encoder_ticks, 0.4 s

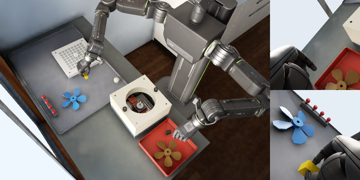R joints 99 59 -113 101 56 -55 69, 580 -303 66, 0 -1 -100, 98 -20 0, 5, tips 13 26 104, 13 50 105, 6 37 58, -8 34 52, -18 33 47. L joints 119 78 -108 112 87 -62 21, 502 330 207, 0 0 -100, -97 26 0, 27, tips 13 -12 105, 12 -67 105, 5 -37 62, -8 -34 55, -18 -33 50. Torso joints 628. Base. Camera 920 417 1138, -39 -36 -85, -73 68 5
3172,2716,760,3200,2681,1419,2828,5,13,26,104,13,50,105,6,37,58,-8,34,52,-18,33,47,3403,2935,814,3326,3034,1342,2292,27,13,-12,105,12,-67,105,5,-37,62,-8,-34,55,-18,-33,50,628,0,0,2048

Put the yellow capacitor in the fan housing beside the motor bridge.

3250,2741,754,3324,2775,1454,2653,0,14,40,100,15,37,101,6,37,54,-8,34,49,-17,33,44,3440,2931,778,3324,3042,1346,2291,27,13,-13,105,12,-67,105,5,-37,62,-8,-34,55,-18,-33,49,625,0,0,2048
